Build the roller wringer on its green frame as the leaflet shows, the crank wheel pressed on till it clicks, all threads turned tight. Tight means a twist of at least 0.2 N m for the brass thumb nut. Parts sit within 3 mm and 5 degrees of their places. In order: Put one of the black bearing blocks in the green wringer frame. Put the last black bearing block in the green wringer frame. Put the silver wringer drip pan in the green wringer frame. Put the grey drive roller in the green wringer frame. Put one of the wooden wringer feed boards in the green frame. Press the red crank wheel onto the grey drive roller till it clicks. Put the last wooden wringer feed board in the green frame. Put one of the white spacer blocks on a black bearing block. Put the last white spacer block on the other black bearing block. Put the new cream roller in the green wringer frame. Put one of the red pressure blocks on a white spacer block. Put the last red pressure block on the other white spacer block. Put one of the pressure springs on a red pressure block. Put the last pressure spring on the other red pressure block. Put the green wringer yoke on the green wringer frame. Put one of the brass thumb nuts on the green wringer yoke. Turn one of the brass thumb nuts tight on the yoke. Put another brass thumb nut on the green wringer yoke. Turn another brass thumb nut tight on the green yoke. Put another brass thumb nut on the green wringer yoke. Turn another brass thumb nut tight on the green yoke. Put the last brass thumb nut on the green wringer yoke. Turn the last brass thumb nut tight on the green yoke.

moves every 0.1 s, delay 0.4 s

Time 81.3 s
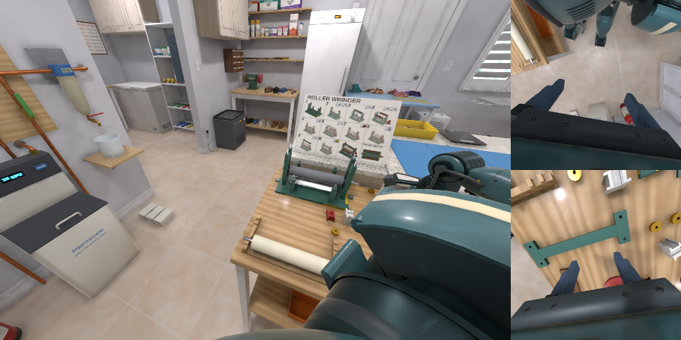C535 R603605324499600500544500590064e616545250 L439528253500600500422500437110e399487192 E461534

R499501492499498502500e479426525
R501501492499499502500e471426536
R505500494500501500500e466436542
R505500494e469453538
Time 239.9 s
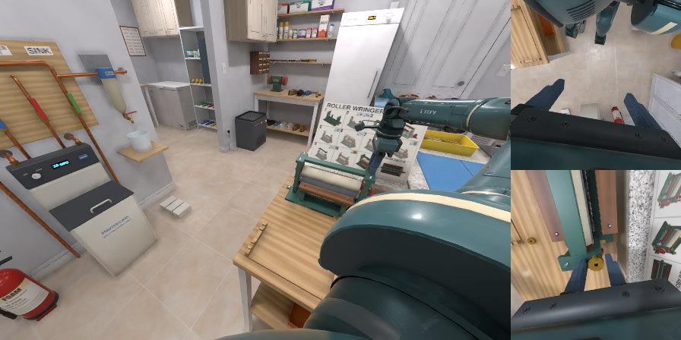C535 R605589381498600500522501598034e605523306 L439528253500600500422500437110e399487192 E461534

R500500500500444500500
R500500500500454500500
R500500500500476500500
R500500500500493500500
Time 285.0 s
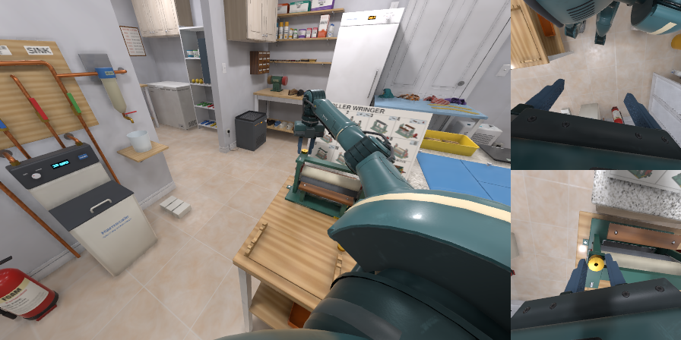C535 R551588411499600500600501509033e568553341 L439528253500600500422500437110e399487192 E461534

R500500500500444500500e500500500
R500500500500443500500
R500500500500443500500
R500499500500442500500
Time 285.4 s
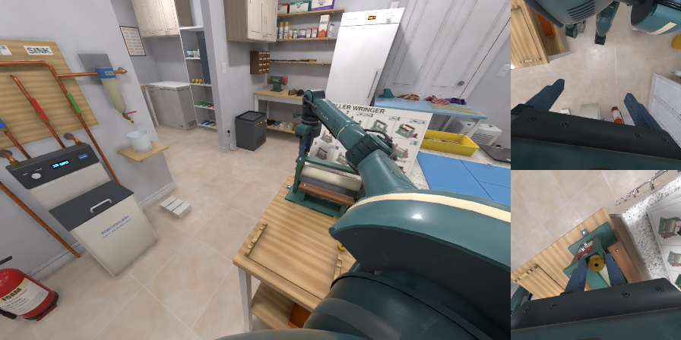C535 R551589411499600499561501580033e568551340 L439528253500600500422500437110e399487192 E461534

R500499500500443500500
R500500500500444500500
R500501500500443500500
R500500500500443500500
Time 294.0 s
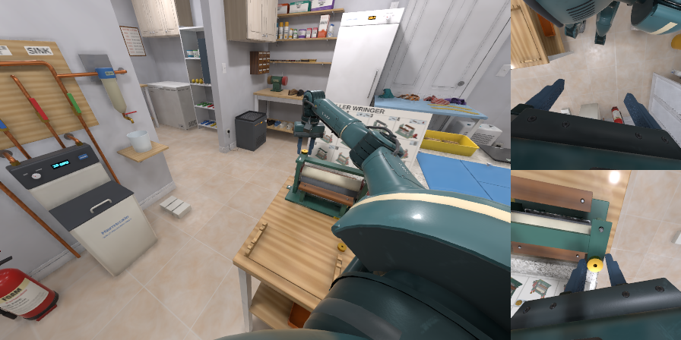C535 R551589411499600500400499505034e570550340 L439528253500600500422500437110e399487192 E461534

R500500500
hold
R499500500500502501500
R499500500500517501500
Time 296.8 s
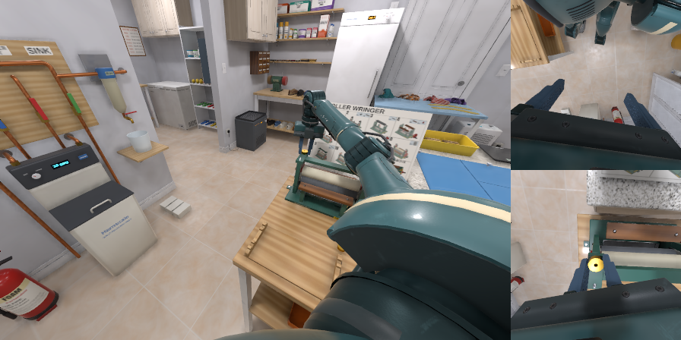C535 R551589411499600500595501468026e568554340 L439528253500600500422500437110e399487192 E461534

R500500501500516501500
R500500501500511500500
R500500501500510500500
R500500500500499500500
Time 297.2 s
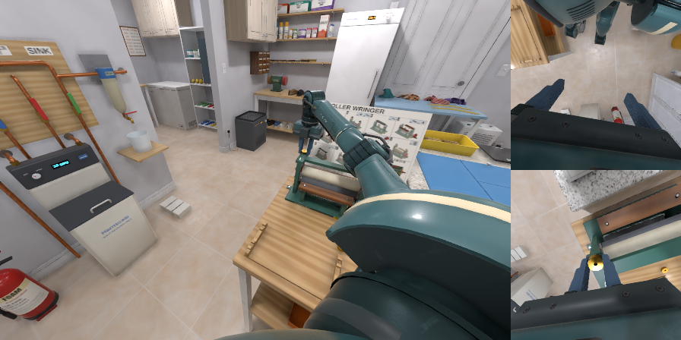C535 R551589411499600500575501434024e567555341 L439528253500600500422500437110e399487192 E461534

hold
hold
hold
hold
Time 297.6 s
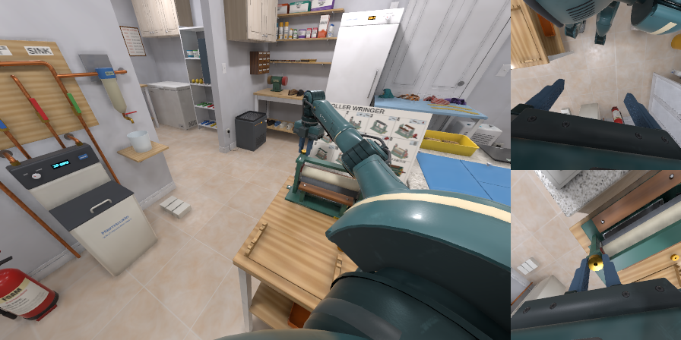C535 R551589411499600500568501427024e567555341 L439528253500600500422500437110e399487192 E461534

R500500500500506500500
R500500500500512500500
R500500500500515500500
R500500500500515500500
R500500500500510500500
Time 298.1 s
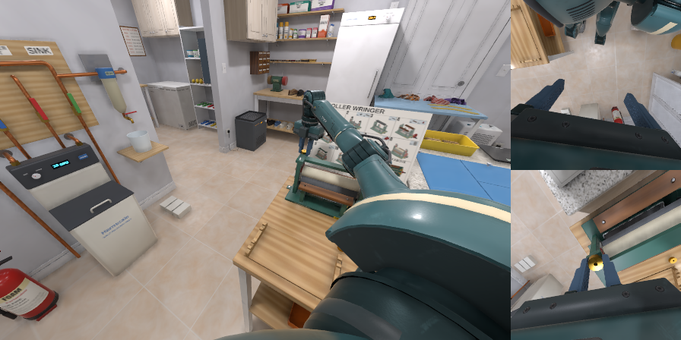C535 R551589411499600500568501426024e567555341 L439528253500600500422500437110e399487192 E461534

hold
hold
R500500500500501500511
hold
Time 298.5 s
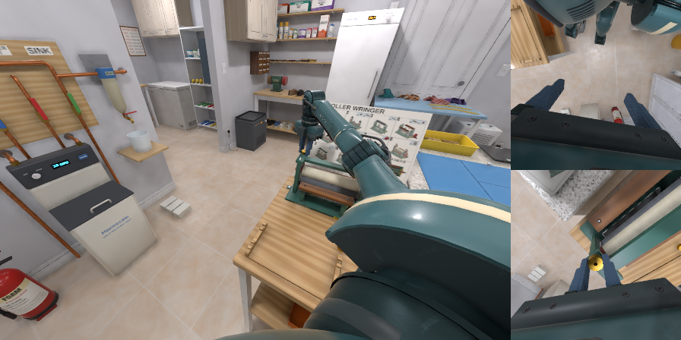C535 R550589411499600500554501416024e566555341 L439528253500600500422500437110e399487192 E461534

hold
hold
hold
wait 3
R500486500
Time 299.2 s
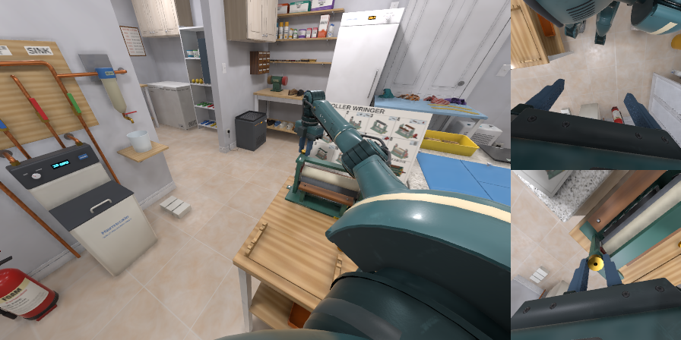C535 R550589411499600500553501415035e566555341 L439528253500600500422500437110e399487192 E461534

R501474498500499500515
R504472485500495500500
R508481470500489500500e538499483
R512499459501485500500e556497473
R513517454500483500500e561492463
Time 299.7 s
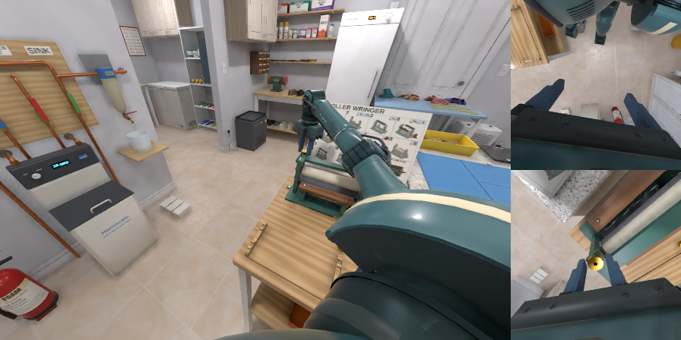C535 R551585411499600500553501415035e566553341 L439528253500600500422500437110e399487192 E461534

R512526451499481500500e558478459
R511527450499481500500
R511527450499481500500
R511526450499482501500
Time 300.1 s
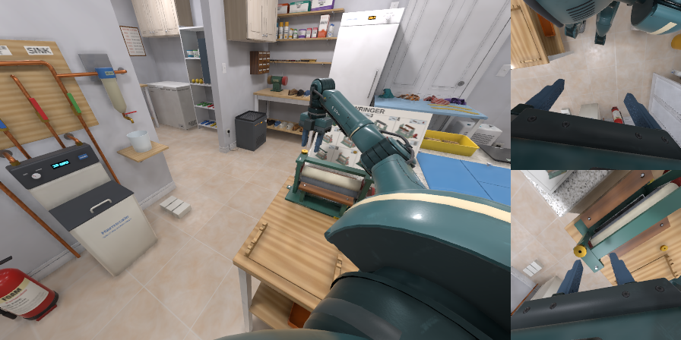C535 R554581398499600501566501425050e586552331 L439528253500600500422500437110e399487192 E461534

R511527450498482501500
R512527450499482501500
R512527451499482501500
R512526451499482500500
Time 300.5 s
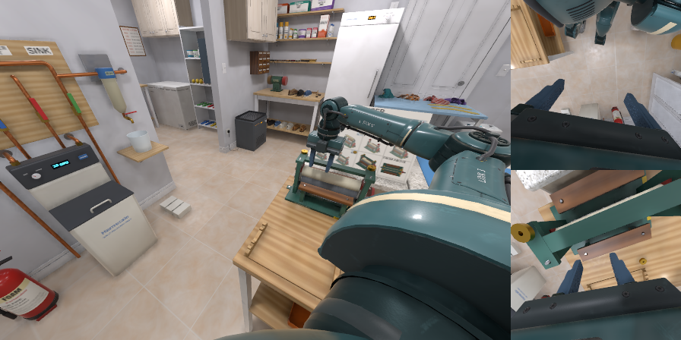C535 R559592378500600501584500446050e603534314 L439528253500600500422500437110e399487192 E461534

R512526451499482500500
R513526452500482500500
R512525454500483500500
R510523459499485500500
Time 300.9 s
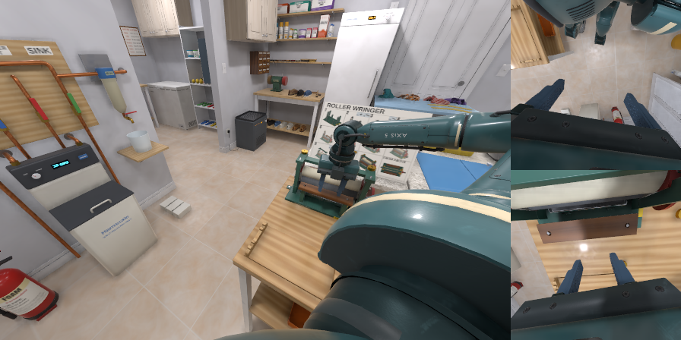C535 R564604357499600500595501469050e607520301 L439528253500600500422500437110e399487192 E461534

R507520472499490500500
R504517484500494500500
R501510493
hold
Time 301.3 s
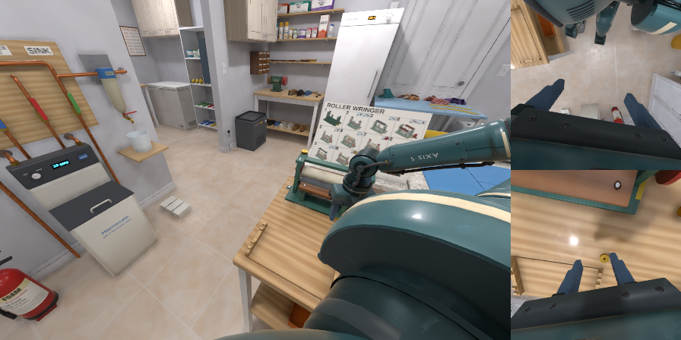C535 R570615337500600500600500494050e608513292 L439528253500600500422500437110e399487192 E461534

R500500500
hold
hold
R501511500
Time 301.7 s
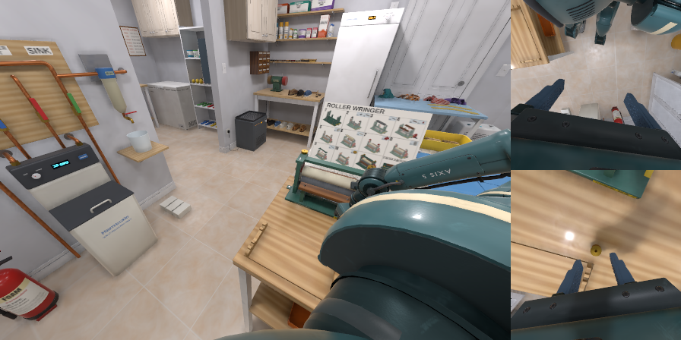C535 R571621331499600500600501502050e608512293 L439528253500600500422500437110e399487192 E461534

R500522499
R500528499
R500528499
R500524499
R500518500500501501500
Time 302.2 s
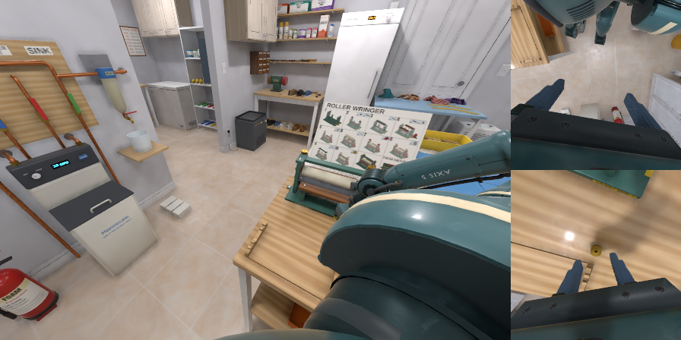C535 R571624331500600500600500502050e608515296 L439528253500600500422500437110e399487192 E461534

R500510500
R500503500500500500500
hold
R500500500500500500467
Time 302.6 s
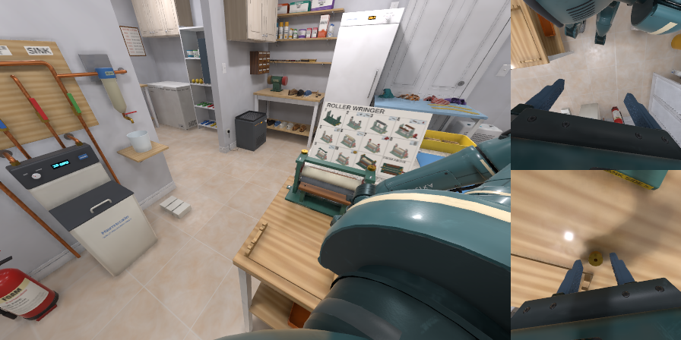C535 R571635331500600500600500501050e607521302 L439528253500600500422500437110e399487192 E461534

hold
hold
hold
hold
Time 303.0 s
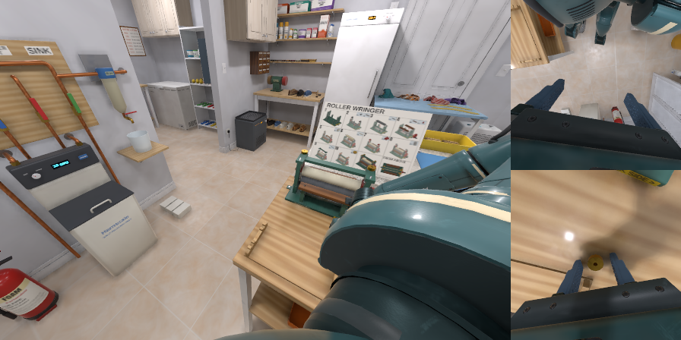C535 R571636331499600500600501501050e607521302 L439528253500600500422500437110e399487192 E461534

hold
hold
hold
R499487501500499500490
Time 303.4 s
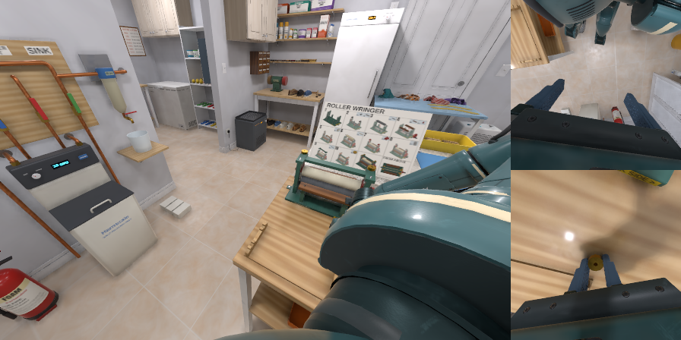C535 R571636331499600500600501501024e607521302 L439528253500600500422500437110e399487192 E461534

R498474505500497500500
R494467516500488499500e503490487
R489466528500479499500
R487467537500474500500
R485469539499472500500
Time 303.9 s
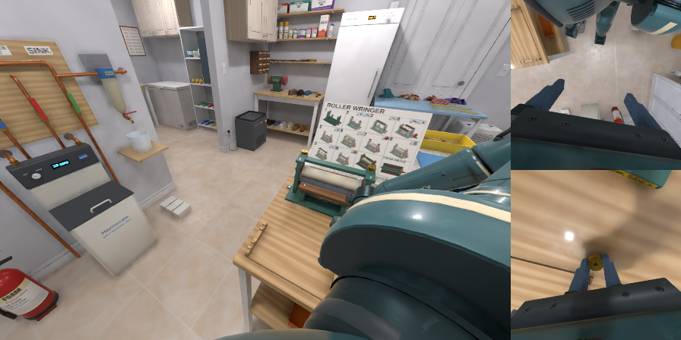C535 R571631332499600500600501503024e607518300 L439528253500600500422500437110e399487192 E461534

R484470540500471500500
R484470541500470500500
R484470541500470500500
R484470541500470500500
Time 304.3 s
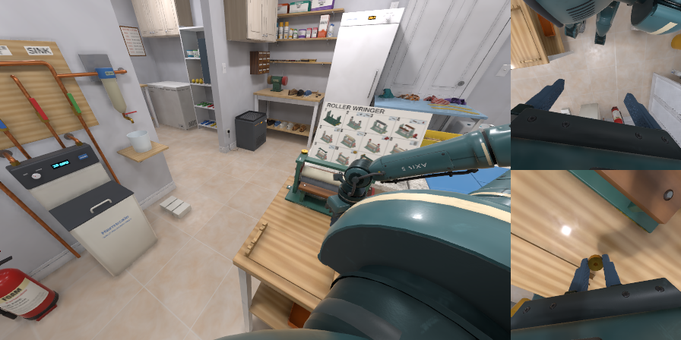C535 R565617345500600499593501537024e608520300 L439528253500600500422500437110e399487192 E461534

R485470540501471500500
R485469541501470500500
R484469541500470500500
R484470542500471499500
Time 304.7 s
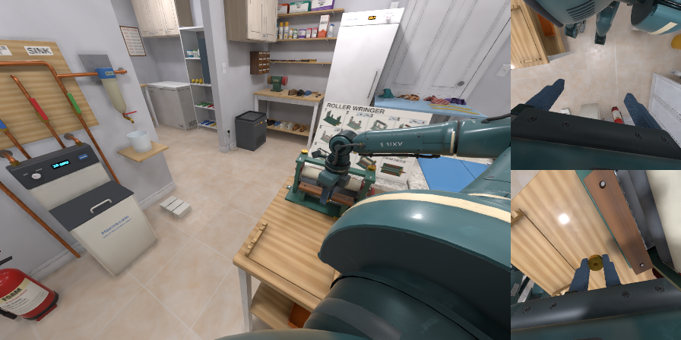C535 R559604362499600499568501573024e606528308 L439528253500600500422500437110e399487192 E461534

R485470541501471499500
R485471540501470500500e459531536
R485472540500470500500e453518535
R485477537500473499500e454503531
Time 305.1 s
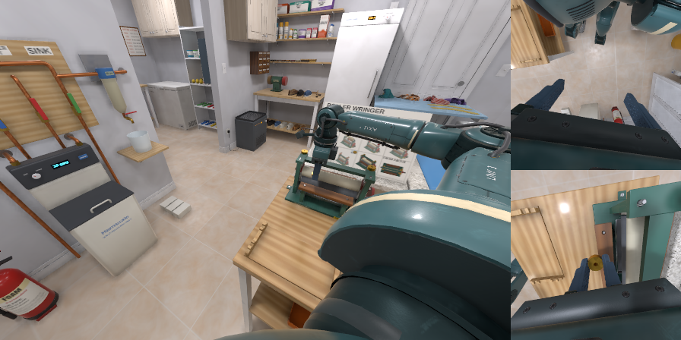C535 R552590380499600499531501595024e598543321 L439528253500600500422500437110e399487192 E461534

R489496525501482499500e473498517
R496514512502491499500e494499504
R501519504
R501513501
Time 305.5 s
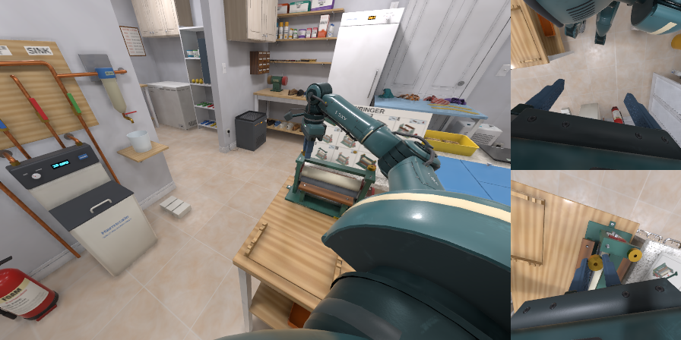C535 R545579396498600498489502599024e579552335 L439528253500600500422500437110e399487192 E461534

R500506501
R500503500
R500501500
hold
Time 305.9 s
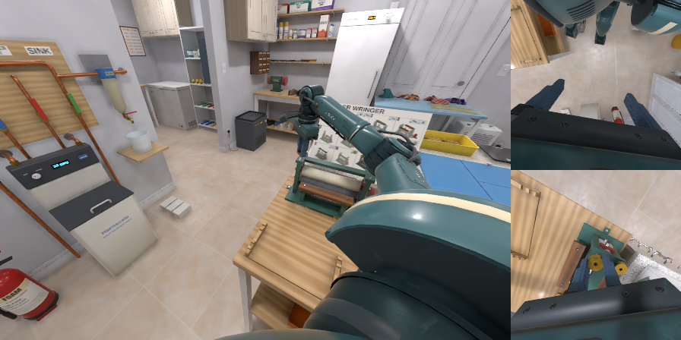C535 R544584399499600500481500598024e578552336 L439528253500600500422500437110e399487192 E461534

hold
hold
hold
R500501500
R500504500
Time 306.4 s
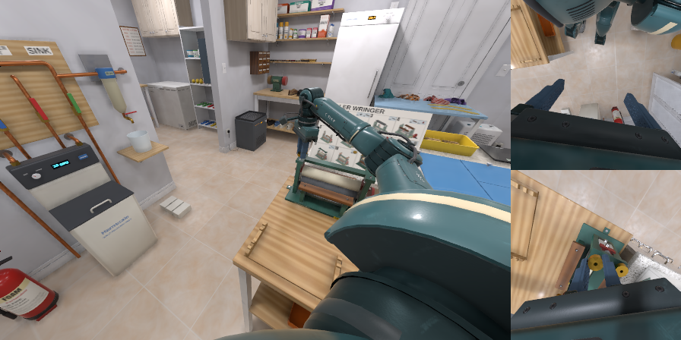C535 R544585399499600500481500598024e578552336 L439528253500600500422500437110e399487192 E461534

R500506500499499500500
R500506499
R500506499
R500505500
R500500500
hold
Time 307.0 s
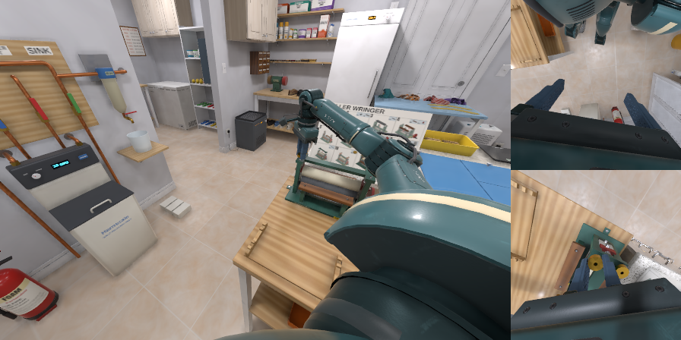C535 R544587399499600499480501598024e578553336 L439528253500600500422500437110e399487192 E461534

hold
hold
hold
hold
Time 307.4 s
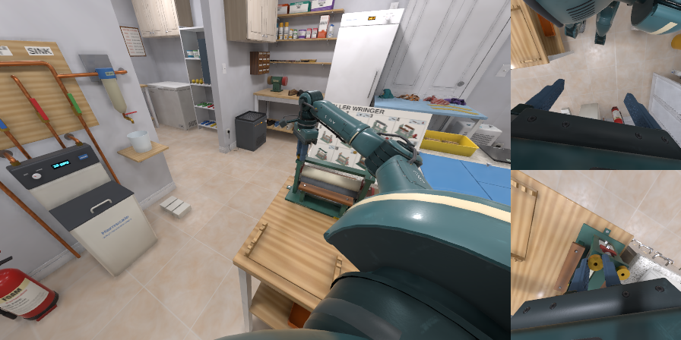C535 R544587399499600499480501598024e578553336 L439528253500600500422500437110e399487192 E461534

R501497500500501501500
R501494500
hold
hold
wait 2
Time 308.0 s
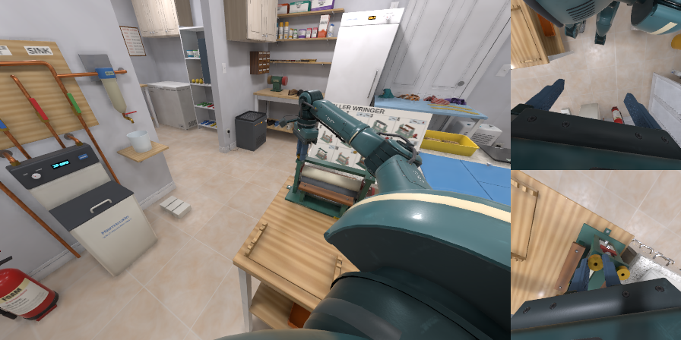C535 R544587399498600499481501598024e578553335 L439528253500600500422500437110e399487192 E461534

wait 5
R500501500
R500503500
R500505500501500500500
R500506501
R500506500
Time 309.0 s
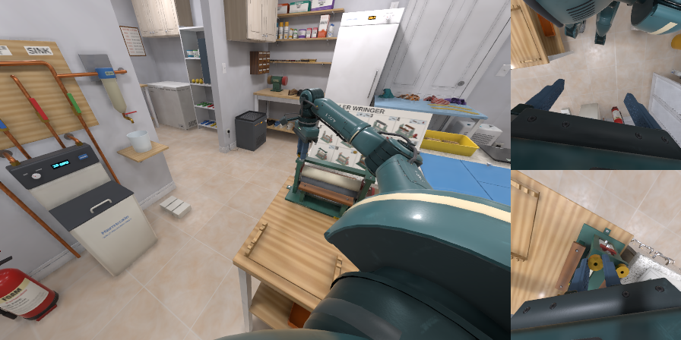C535 R544586399498600499481501598024e578553336 L439528253500600500422500437110e399487192 E461534

R500506500
hold
R500500500
R499500500
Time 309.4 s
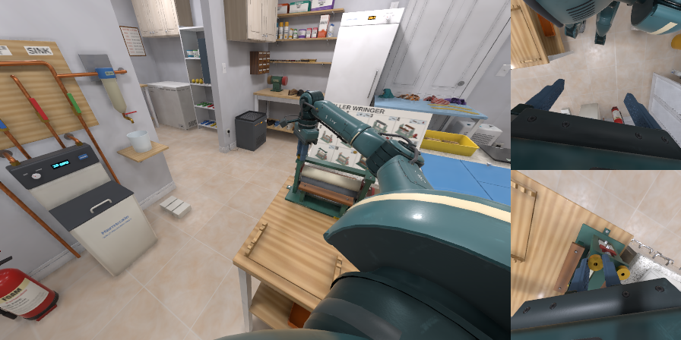C535 R544588399498600500481500598024e579553335 L439528253500600500422500437110e399487192 E461534

hold
hold
hold
hold
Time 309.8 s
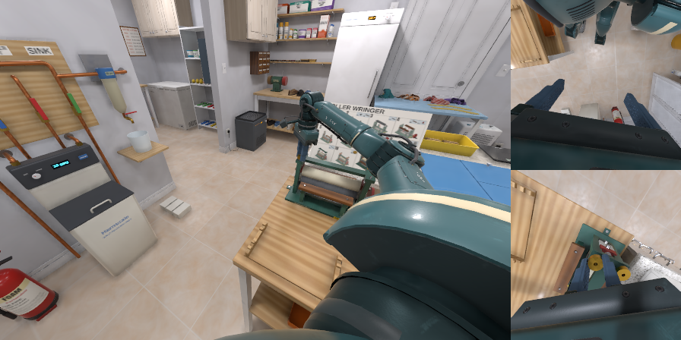C535 R544588399498600500481500598024e579553335 L439528253500600500422500437110e399487192 E461534

R499500500500522500500
R499501500499545500500
R499501500499555500500
R499501501499556500500
R499501501499557501500
R499501501500557501500
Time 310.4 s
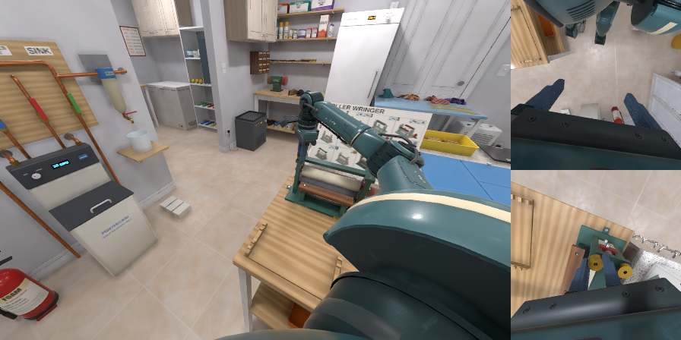C535 R544588399498600500512500599024e579553335 L439528253500600500422500437110e399487192 E461534

R499501501500557501500
R499501502500556501500
R500501502500557501500
R500501502500557501500
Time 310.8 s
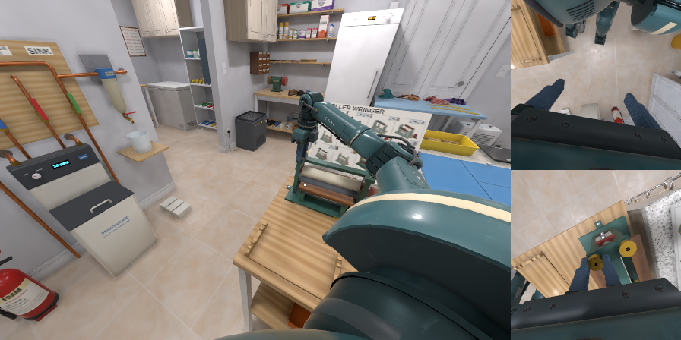C535 R544588399499600500581501559024e579554335 L439528253500600500422500437110e399487192 E461534

R500501502500557501500
R501501502500557501500
R501501502500558501500
R501501502500557501500
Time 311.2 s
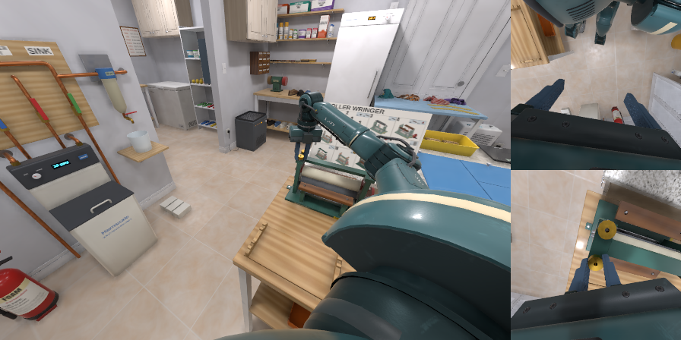C535 R544588399499600500598501481024e579555335 L439528253500600500422500437110e399487192 E461534

R501501502500557501500
R502501501500557501500
R502501501500557501500
R502501501499557500500
